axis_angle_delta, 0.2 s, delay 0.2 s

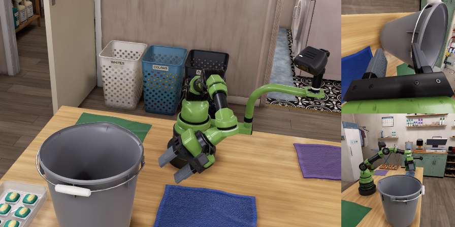R 452 -6 272, 27 -70 -66, 7 -67 74, 52. Camera 1372 126 959, -86 -13 -49, -18 98 5

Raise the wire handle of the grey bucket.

position: 4.8 -5.5 -0.9; rotation: -0.93 -0.30 0.24 14.8
